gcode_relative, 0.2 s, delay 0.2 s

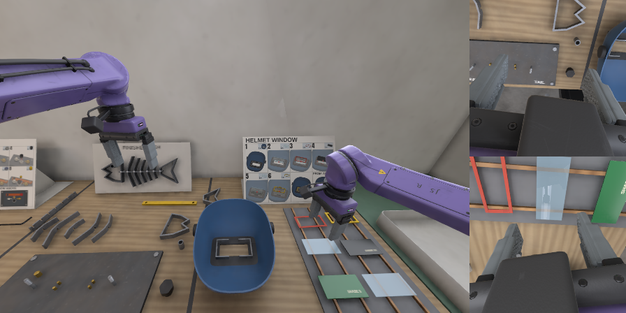R 488 -222 109, -1 0 -100, -92 -38 0, 70. L 485 324 294, 0 0 -100, 0 -100 0, 94. Base. Camera 141 10 512, 88 9 -47, 11 -99 0

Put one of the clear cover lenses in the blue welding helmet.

T1 G91 G1 X0.8 Y-0.5 Z-14.4 A-0.1 B0.4 C-3.1 S70.0
